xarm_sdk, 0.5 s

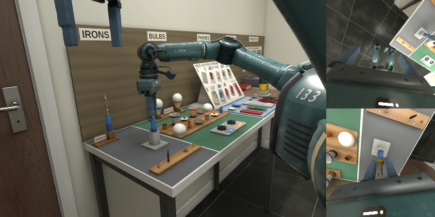R 539 -170 134, 0 0 -100, -14 99 0, 27. L 471 156 364, 0 0 -100, 0 -100 0, 110. Base. Camera 205 471 331, 40 -88 -25, -92 -40 -6
right.set_servo_cartesian([539.0, -170.5, 133.7, 179.8, -0.2, -171.9])
right.set_gripper_position(208)
left.set_servo_cartesian([470.6, 156.1, 364.0, 180.0, 0.0, 0.0])
left.set_gripper_position(850)
base.move(0.0, 0.0, 0.0)

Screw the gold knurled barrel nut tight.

right.set_servo_cartesian([538.8, -170.9, 133.7, 179.9, 0.0, -112.0])
left.set_servo_cartesian([470.6, 156.0, 364.0, 180.0, 0.0, 0.0])
base.move(-0.2, 0.0, 0.0)
